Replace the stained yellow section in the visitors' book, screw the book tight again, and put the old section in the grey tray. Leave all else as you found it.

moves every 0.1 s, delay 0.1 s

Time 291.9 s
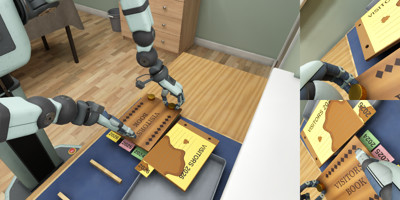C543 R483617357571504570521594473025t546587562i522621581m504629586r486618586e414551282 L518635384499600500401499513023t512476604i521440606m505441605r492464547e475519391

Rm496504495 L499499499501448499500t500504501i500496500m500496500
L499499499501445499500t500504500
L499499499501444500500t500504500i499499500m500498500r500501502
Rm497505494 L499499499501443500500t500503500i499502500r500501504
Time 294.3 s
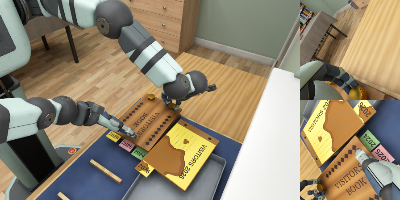C543 R483617357571504570521594474025t546587562i522621581m504628587r486618586e414551282 L519634383500600501540501408021t513477604i520444605m505444605r492466554e475547375

Rm497506490r500503496 L497499501500556499500r500500498
Rm497506490 L498499501500557499500m500504499r500500498
Rm497506489 L498499501499557500500
Rm496506489 L498500502499557500500t499488497r500500498
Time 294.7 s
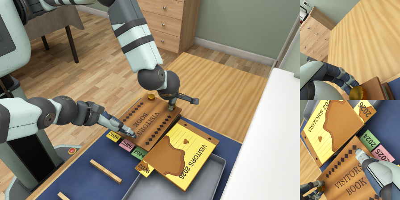C543 R483617357571504570521594474025t546587562i522621581m504629587r485619586e414551282 L518634383500600500460500408020t514477604i520444606m506444605r492466551e474530379

Rm496506489 L498500502499556500500
Rm496506489 L498500502500555500500t499489497r500500498e500481515
Rm497506488 L498500502500553500500
L499500502500551500500
